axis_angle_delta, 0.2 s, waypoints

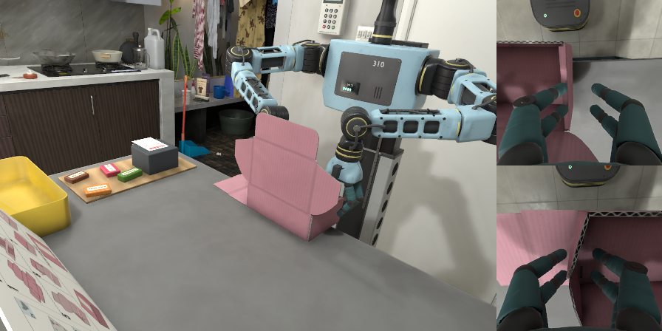R 442 -110 858, 9 5 -99, 4 100 5, 35, tips 18 -25 131, 19 26 131, -19 25 130, -19 -25 131. L 461 135 912, 0 -2 -100, 6 100 -2, 33, tips 18 25 131, 19 -24 131, -19 -24 131, -19 24 131. Base. Camera 1186 432 1334, -71 -58 -40, -66 75 8

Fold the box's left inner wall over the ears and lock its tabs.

right position: 0.1 0.0 -0.1; rotation: 0.06 1.00 -0.02 0.1; gripper: 3.4; thumb: 0.0 0.0 0.0; index: 0.0 -0.1 0.0; middle: 0.0 0.0 0.0; ring: 0.0 0.0 0.0
left position: 0.0 0.1 -1.1; rotation: 1.00 -0.03 0.06 1.3; gripper: 4.0; thumb: 0.0 0.0 0.0; index: 0.0 -0.7 0.3; middle: 0.0 -0.7 0.2; ring: 0.0 0.1 0.0
base: 0.0 0.0 0.0
